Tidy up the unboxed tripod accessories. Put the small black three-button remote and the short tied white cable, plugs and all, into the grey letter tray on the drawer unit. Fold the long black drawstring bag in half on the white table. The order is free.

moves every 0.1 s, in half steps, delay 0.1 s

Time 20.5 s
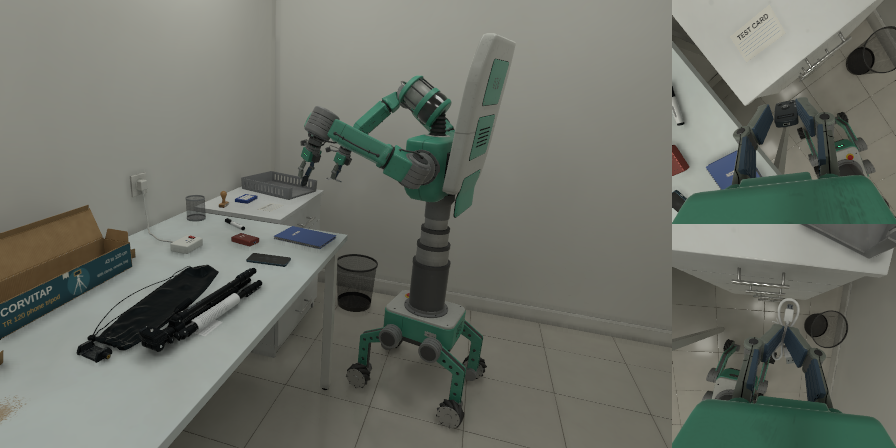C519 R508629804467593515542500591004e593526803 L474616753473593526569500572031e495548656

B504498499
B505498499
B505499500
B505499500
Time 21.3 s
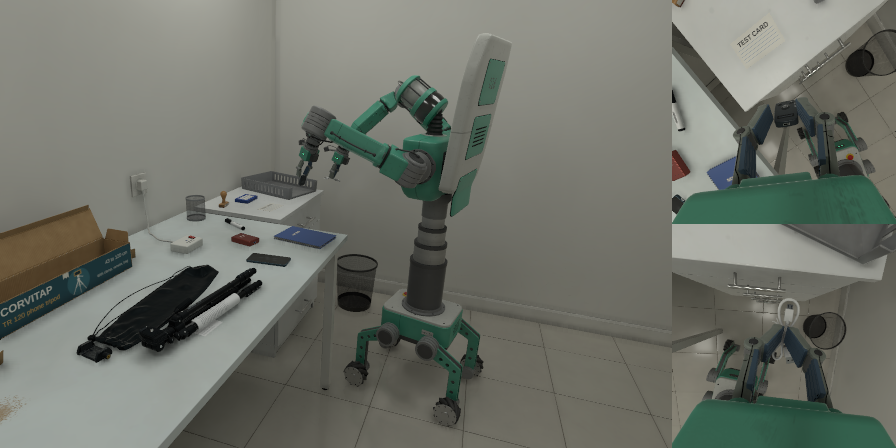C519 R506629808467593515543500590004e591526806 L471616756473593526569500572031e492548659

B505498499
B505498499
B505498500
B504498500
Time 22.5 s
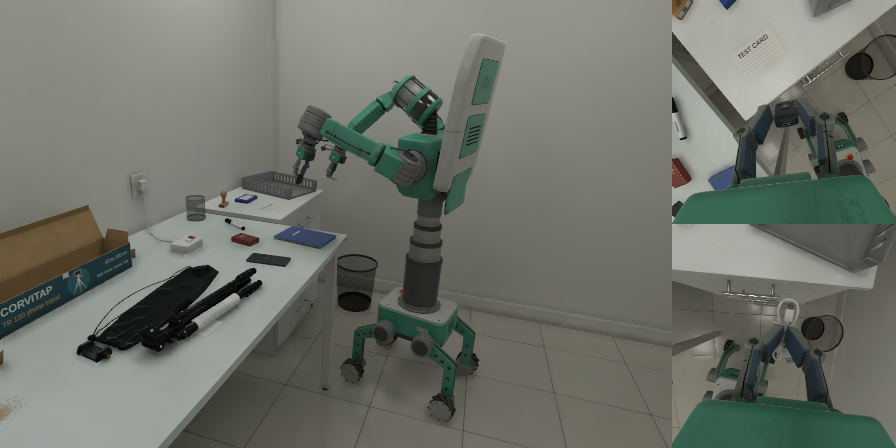C519 R502629814467593515543500590004e587526812 L467616762473593526569500572031e488548665

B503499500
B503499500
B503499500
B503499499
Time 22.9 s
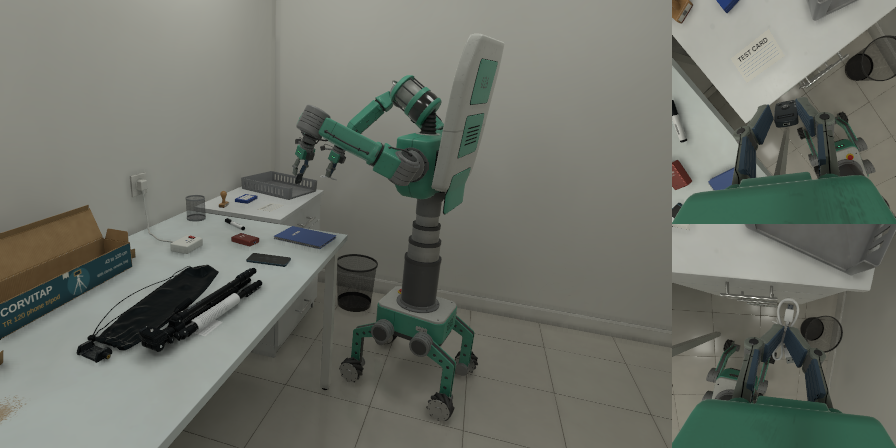C519 R501629815467593515543500590004e586526813 L466616764473593526569500572031e487548667

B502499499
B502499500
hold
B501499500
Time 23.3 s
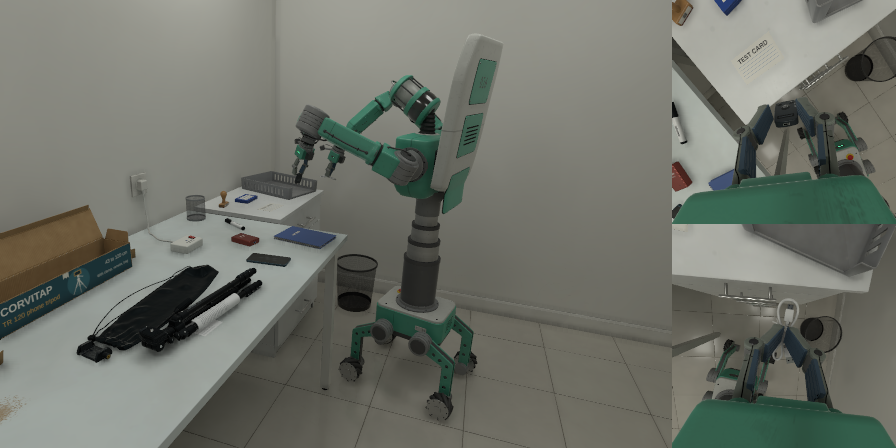C519 R501629816467593515543500590004e586526814 L466616765473593526570500572031e486548668

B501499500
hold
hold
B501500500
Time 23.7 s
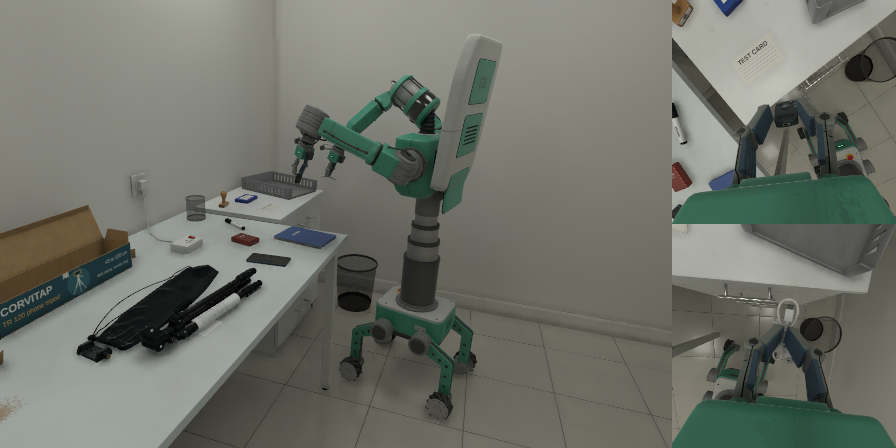C519 R501629817467593515543500590004e586526814 L466616765473593526570500572031e486548668

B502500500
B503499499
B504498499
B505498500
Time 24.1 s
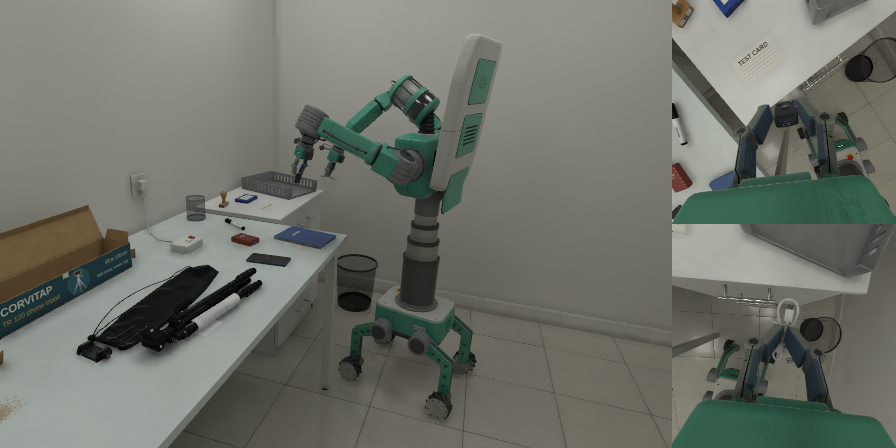C519 R500629817467593515543500590004e585526815 L465616766473593526570500572031e485548669

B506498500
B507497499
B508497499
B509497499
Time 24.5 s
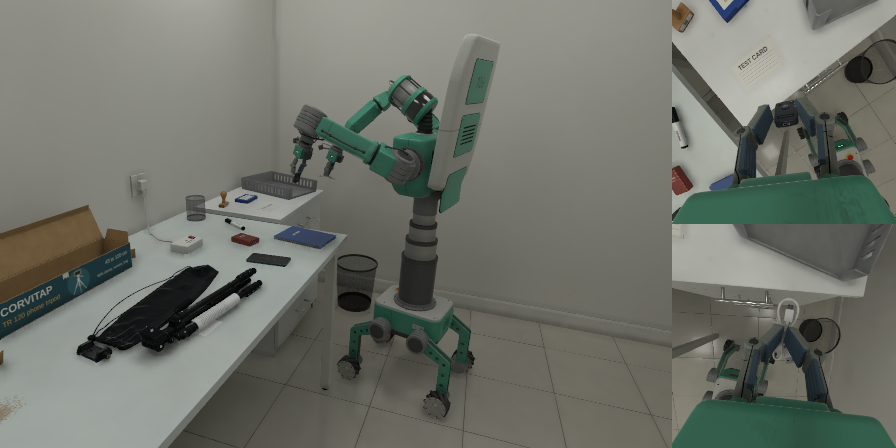C519 R499629819467593515543500590004e584526817 L464616768473593526570500572031e484548671

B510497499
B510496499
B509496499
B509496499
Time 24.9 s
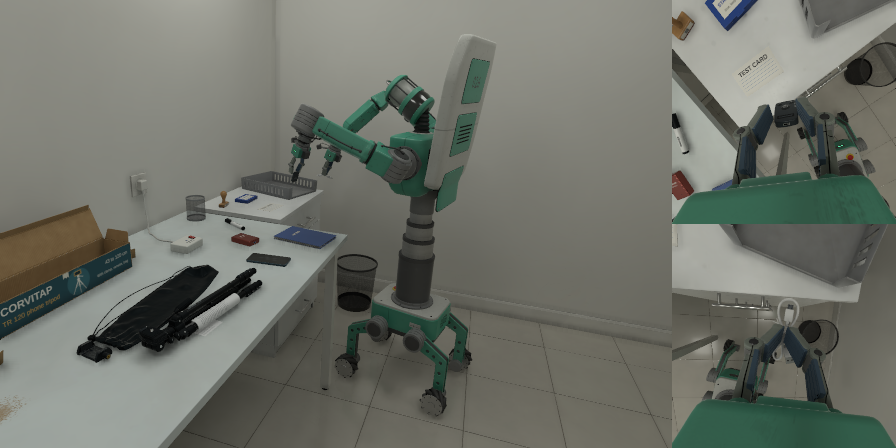C519 R496629823467593515544500590004e581526821 L461616772473593526570500571031e481548675

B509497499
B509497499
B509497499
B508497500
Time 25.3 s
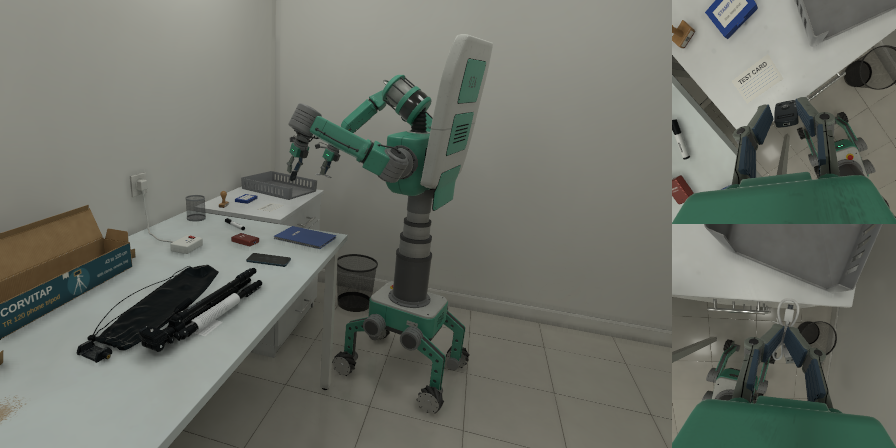C519 R494629827467593515544500590004e579526824 L459616776473593526570500571031e478548679

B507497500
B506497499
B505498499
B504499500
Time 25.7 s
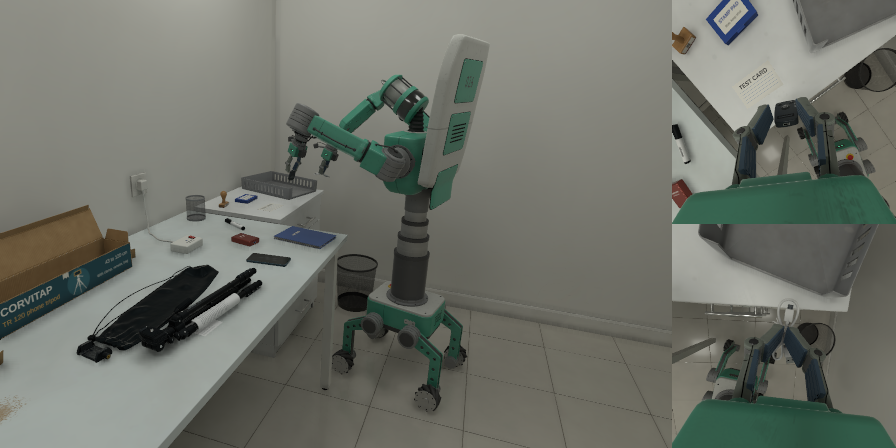C519 R492629830468593516544500590004e577526827 L457616779473593526570500571031e476548682

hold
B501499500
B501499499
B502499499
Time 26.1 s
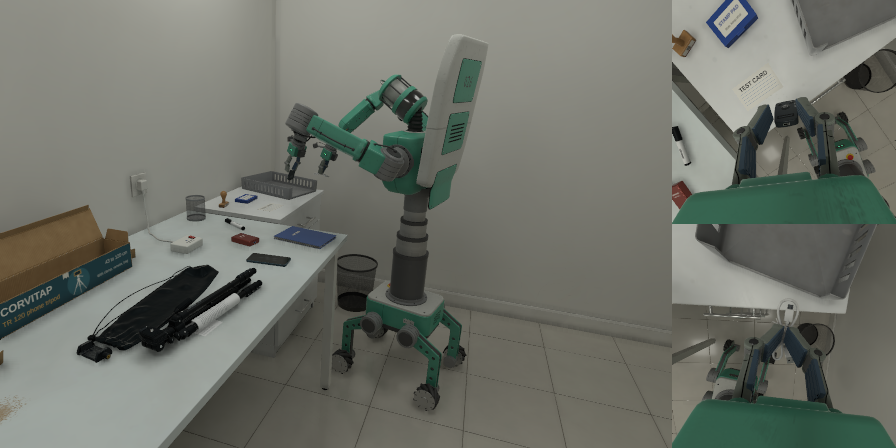C519 R491629831468593516544500590004e577526828 L456616780473593526570500571031e475548683

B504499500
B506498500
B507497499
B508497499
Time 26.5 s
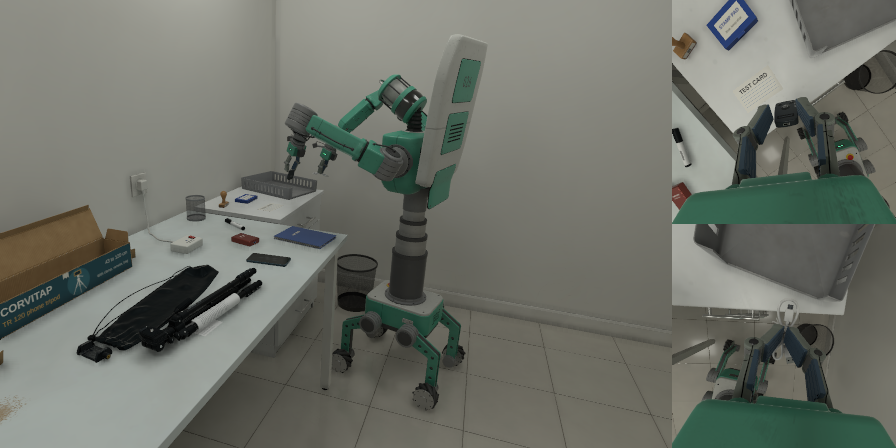C519 R491629833467593516544500590004e576526830 L455616782473593527570500571031e474548684

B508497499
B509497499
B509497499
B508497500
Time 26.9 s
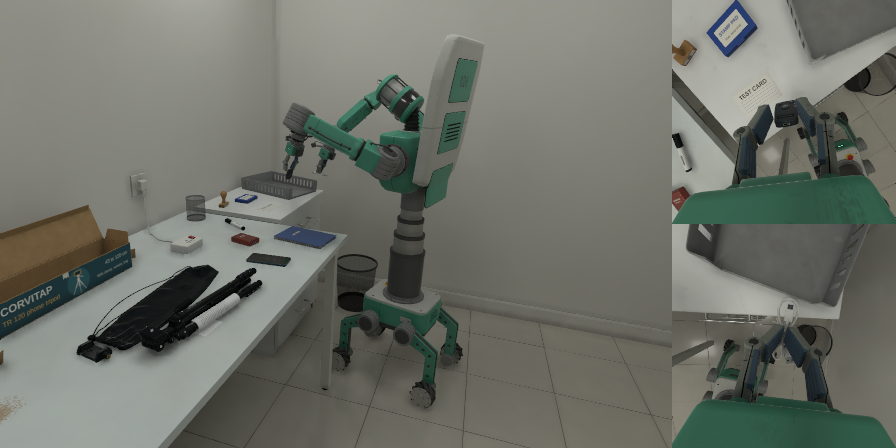C519 R488629837468593516545500589004e573526834 L453616786473593527571500571031e471548689

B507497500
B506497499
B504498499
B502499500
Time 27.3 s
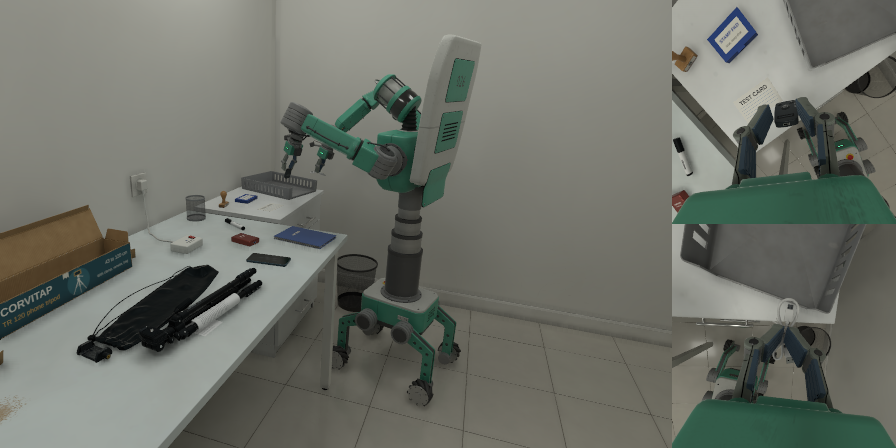C519 R487629839468593516545500589004e572526836 L451616789473593527571500571031e469548691

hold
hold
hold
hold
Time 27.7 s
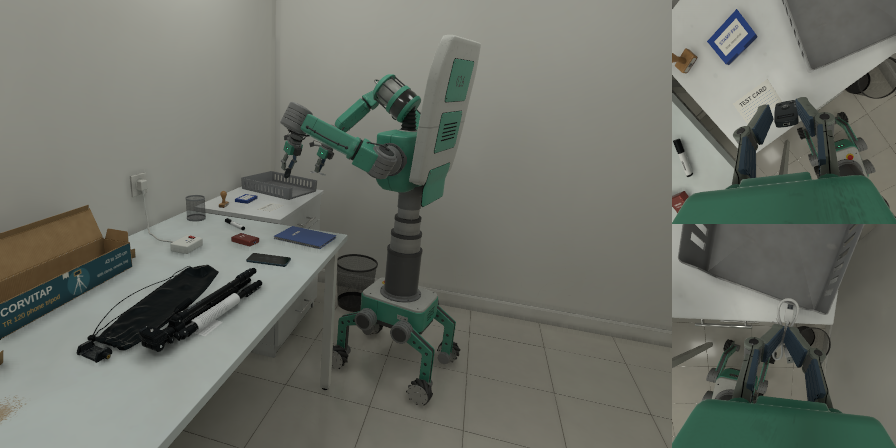C519 R487629840468593516545501589004e572526836 L451616789473593527571500571031e469548692

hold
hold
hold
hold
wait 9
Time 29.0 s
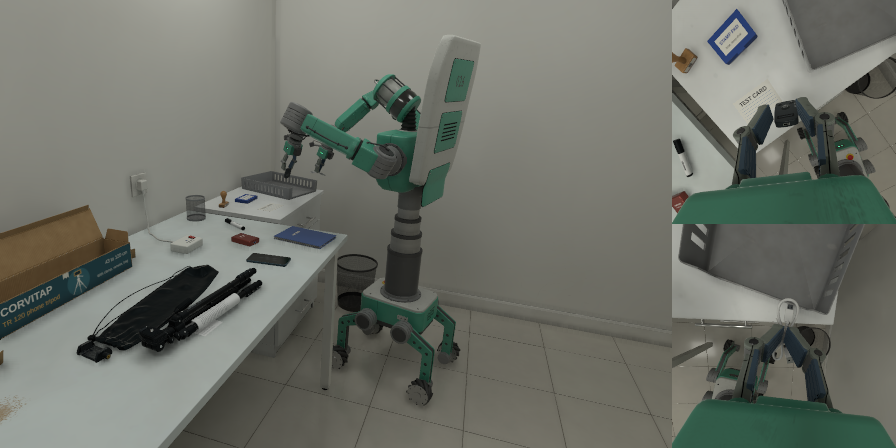C519 R486629840468593516545500589004e572526836 L451616789473593527571500571031e469548692

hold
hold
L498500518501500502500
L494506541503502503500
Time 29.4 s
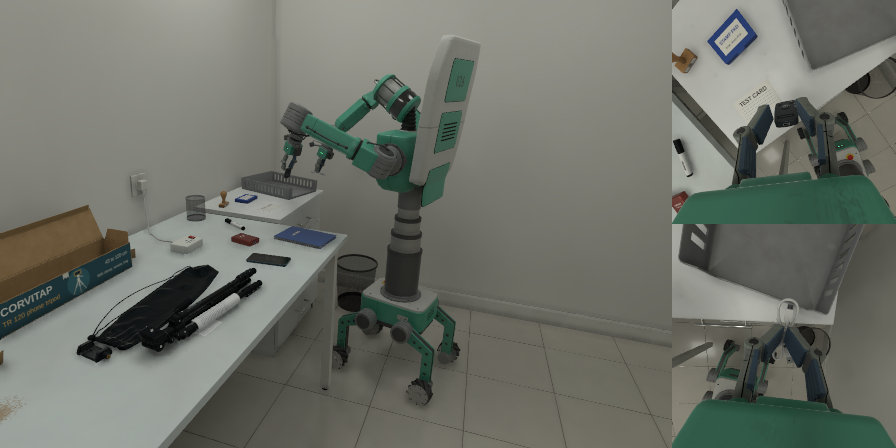C519 R486629840468593516545500589004e572526836 L451616789473593527571500571031e469548692

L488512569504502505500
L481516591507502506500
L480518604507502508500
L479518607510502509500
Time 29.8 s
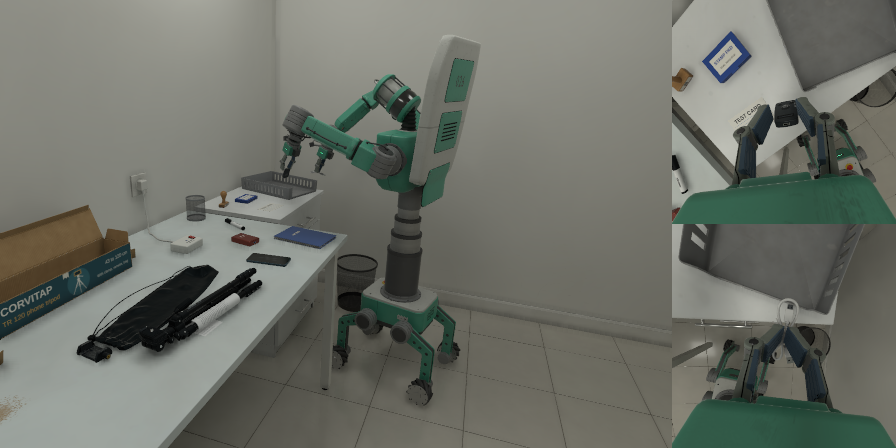C519 R486629840468593516545500589004e572526836 L447619803471591529572500570031e471552704

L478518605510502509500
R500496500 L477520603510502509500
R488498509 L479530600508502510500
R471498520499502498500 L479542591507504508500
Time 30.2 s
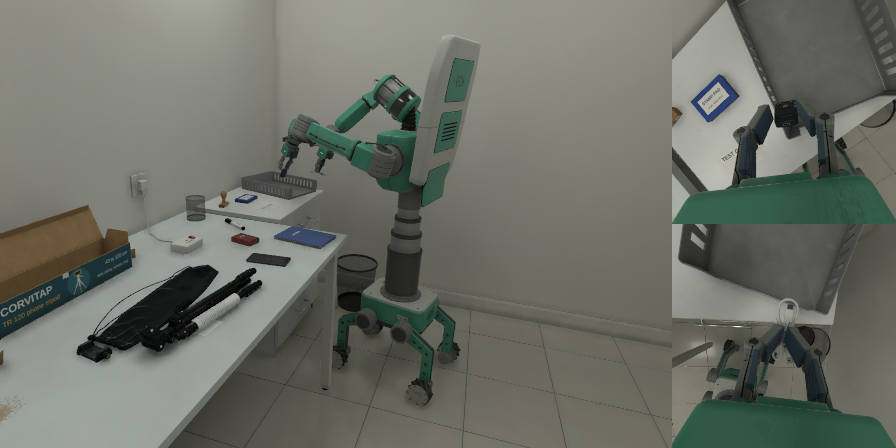C519 R486629840468593516545500589004e571526836 L442624826467588535573500569031e477563725

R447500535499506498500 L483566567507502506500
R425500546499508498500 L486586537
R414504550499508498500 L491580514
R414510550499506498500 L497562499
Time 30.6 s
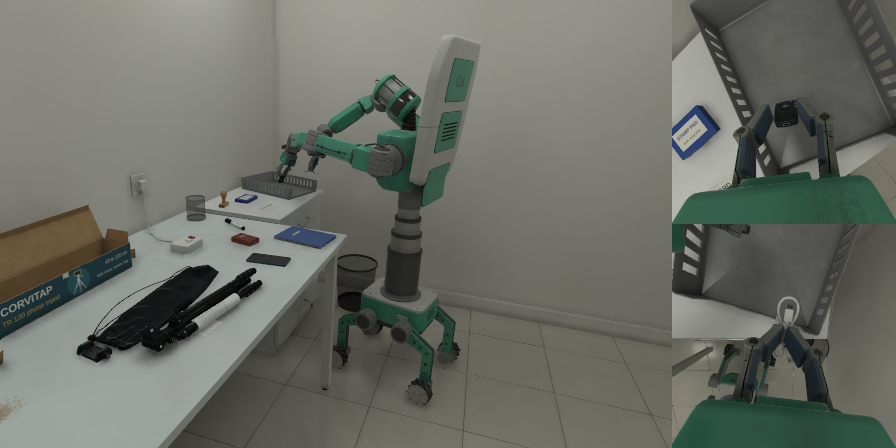C519 R475630848470594516548500588004e566536841 L438639842465585538574500568031e488580742

R428536542500506500500 L509542484497500497500
R446564532 L520528475493500494500
R470584516503502501500 L523522472490500491500
R487592505 L523526472489500489500
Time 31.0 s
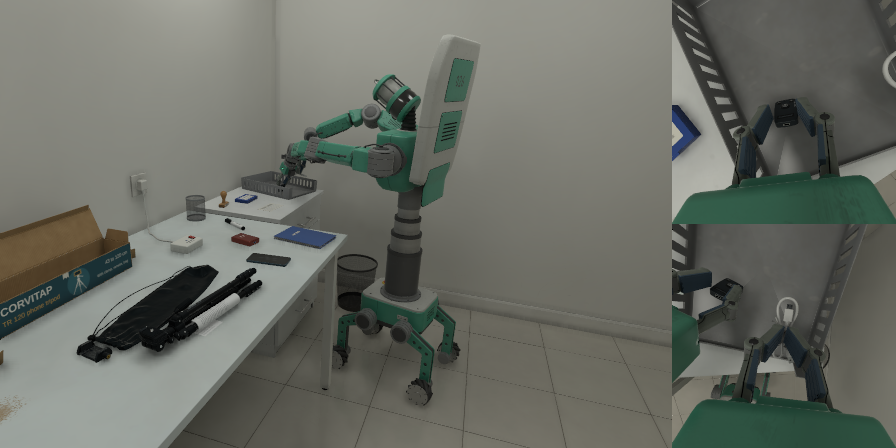C519 R459638858472595516552501585004e554558841 L439650841466587537574500568032e489586743

R496580500 L521530477488500490500
R500558500e483552489 L516532481488500490500
R501532497 L514524486490500491500
R501516497500500500520 L508514488493500494510
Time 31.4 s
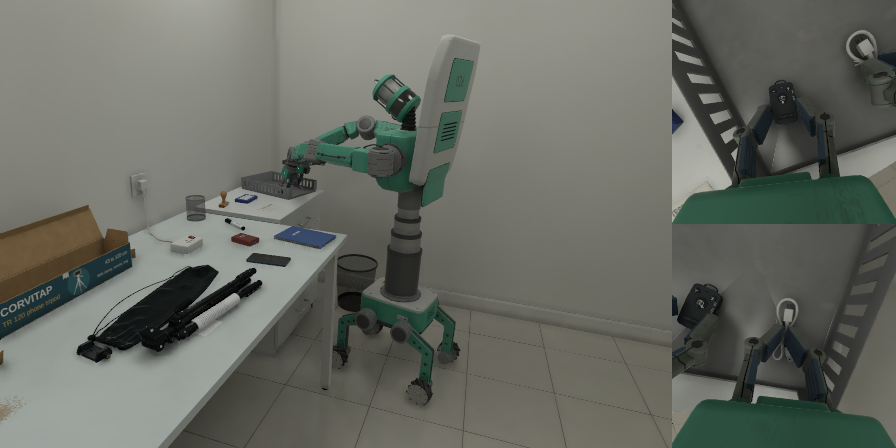C519 R457656859472595517552500585004e550571840 L443657837473592529574500568032e490589743

R501506497 L505506492
R503500497
hold
hold
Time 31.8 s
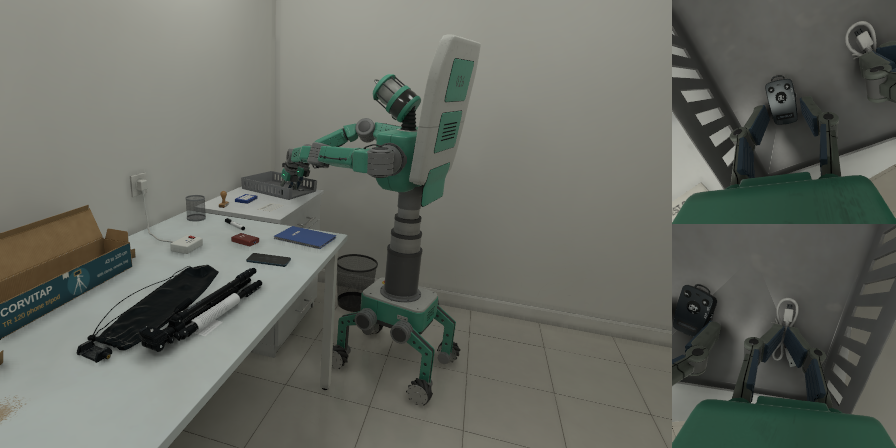C519 R457659859472595517552500585008e550573839 L444660836476594526574500567042e493592746

hold
R502492499 L504492494
R503478497 L505480492
R505456496 L505464492
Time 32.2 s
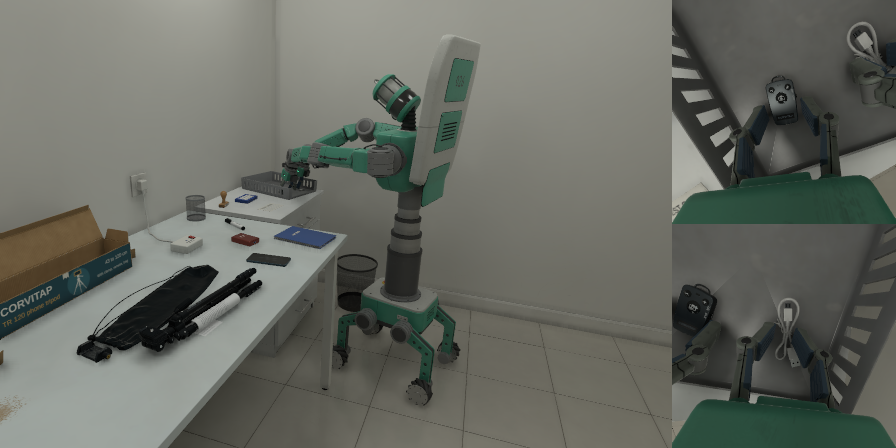C519 R457659859473595517552500585024e550573839 L444659836476593526574500568042e493592746

R507426495 L505436492
R512404491500500500504 L508416488
R526398484 L509406479500498500500
R545408476500498500513 L512410470499494498497
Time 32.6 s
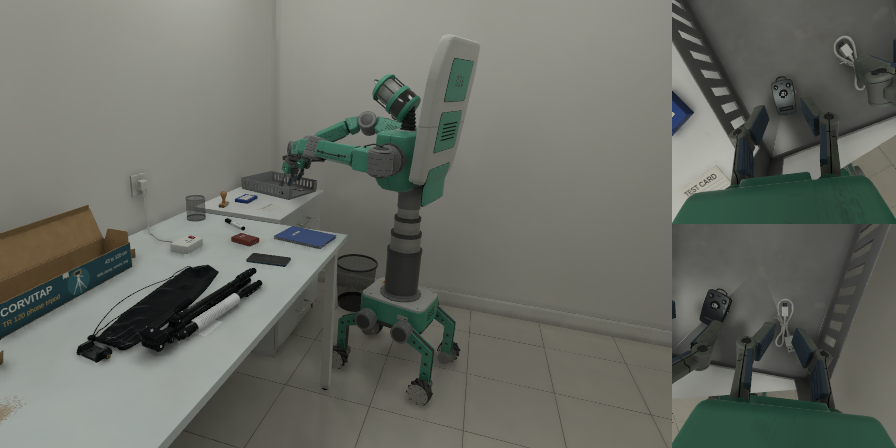C519 R458645859472595517552500585024e553562840 L444647835475593526574500568042e488583742

R566434466501496502500e545408506 L518432446499488498500
R587460458501494502518e551408500 L523458420499482496495
R595474453502494499500 L522476406499476496500
R597478452502496499510 L524486405499474496497
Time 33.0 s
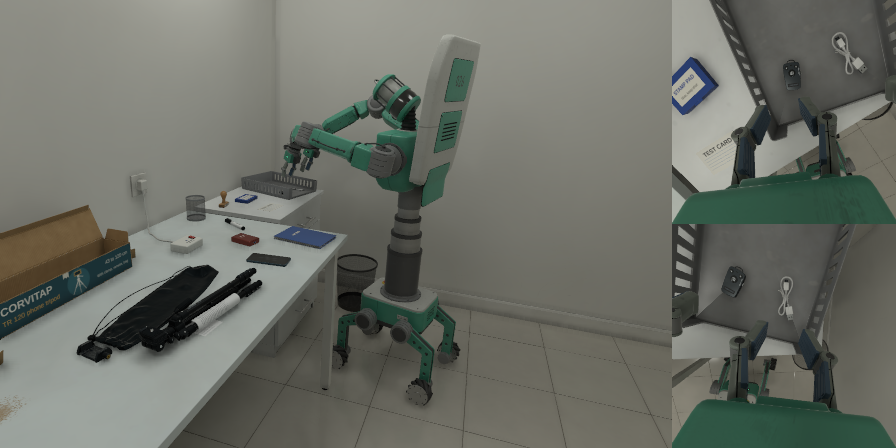C519 R471630852470594517550501587047e564539841 L448633824474594523567500574037e479567729

R595482453500496500500 L524492407496476495500
R590482457499494498504 L522492412496478495500
R570486465 L516494436497484497500
R547490478499498498500 L510496460497490497500
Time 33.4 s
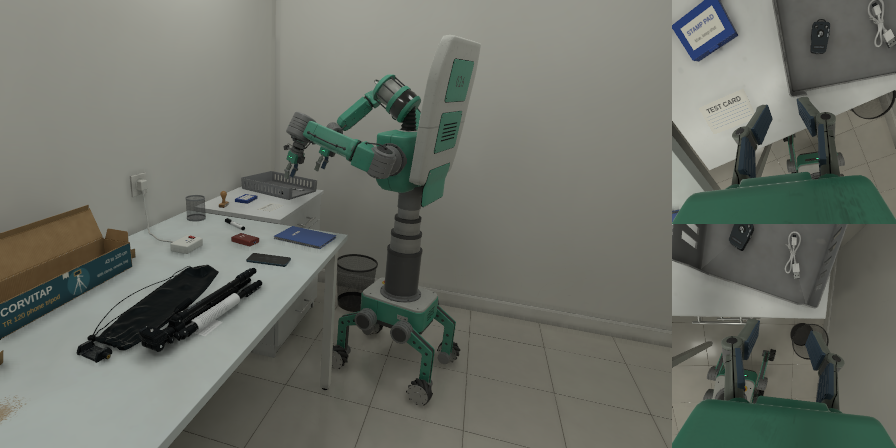C519 R492626842469594516547500589060e576523838 L453630804473595517553500585034e472557713

R522496490 L505498481497494499500
R506498498
hold
hold
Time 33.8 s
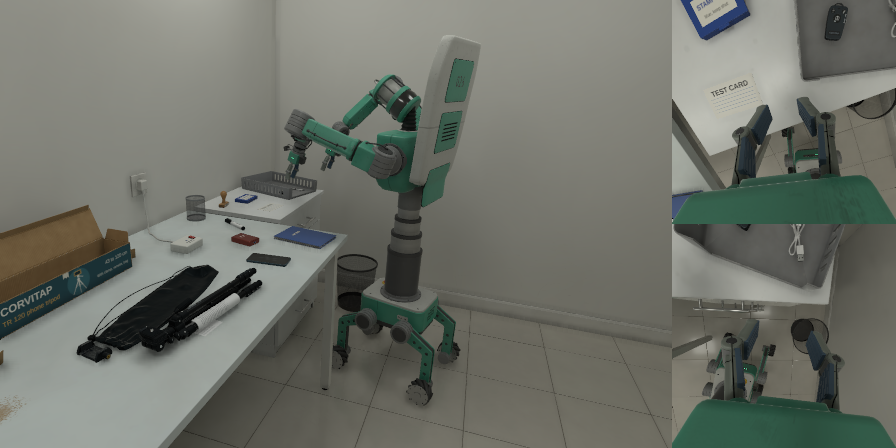C519 R498625839470594516546500589060e580519836 L454630799472595515549500587034e471555709

L502498499
hold
L499498498
R499498498
hold
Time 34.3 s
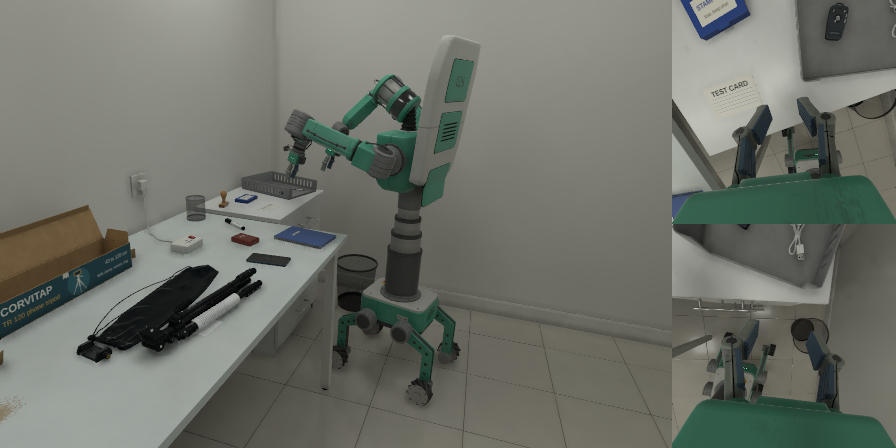C519 R498625839470594516546500589060e580519837 L454630799473595515549501587034e471556709

L501498497
hold
hold
B496501502
B485502506
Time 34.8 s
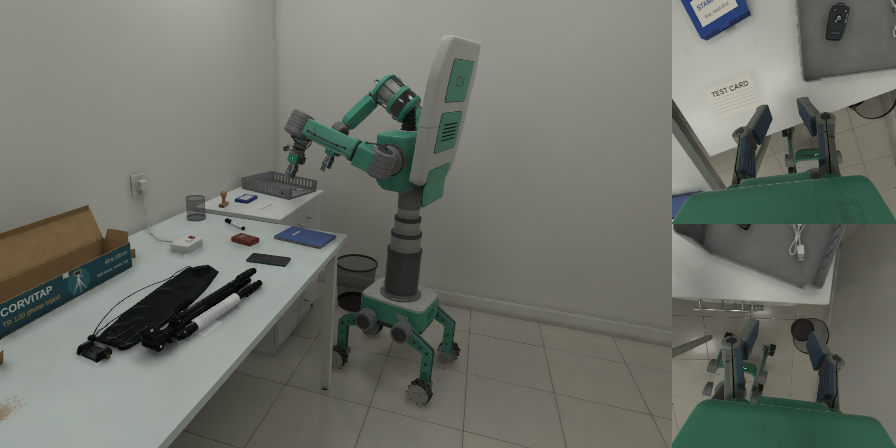C519 R498625839470594516546500589060e579519836 L454631799473595515549501587034e471556709

R505494496 B470504513
B456505518
L505490492502500499500 B448506521
B446507523
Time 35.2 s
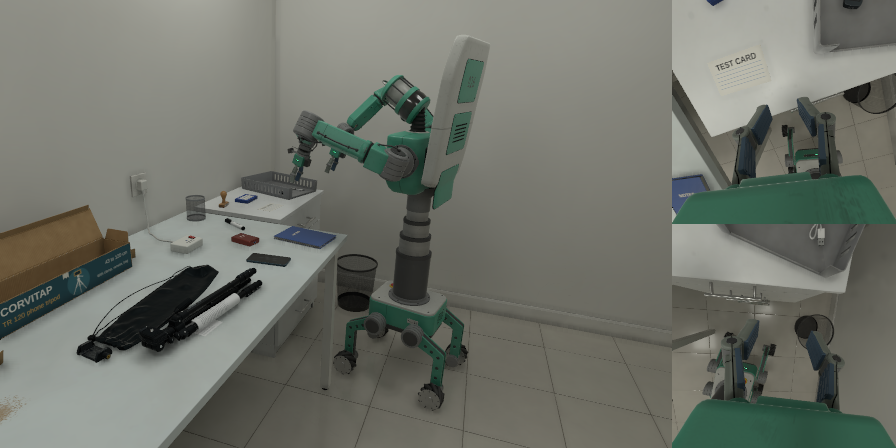C519 R505625825469594514542500591060e585519828 L463631783472595513545501589034e481555697

B450506521
B459505517
B474503512
B489501505
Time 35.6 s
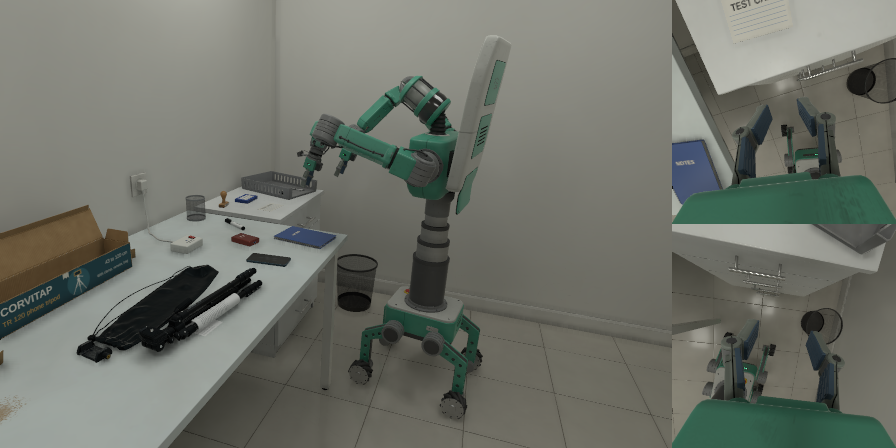C519 R516625806468594513536499593060e596519813 L476630761472595513540500592034e501556676

L498502507 B499503501
B502510501
B502518503
B501525504
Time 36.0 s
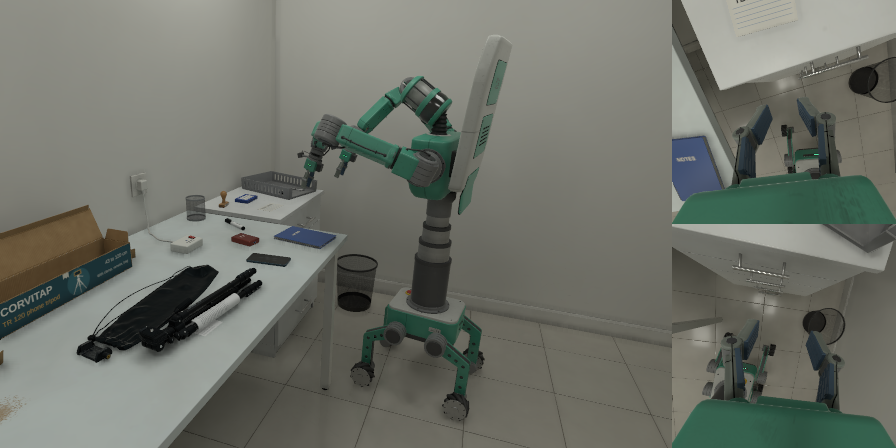C519 R514626803468594512536501593060e595519809 L475631759472595511539501592034e502556670

B500532504
B500538505
B501544507
B501548508
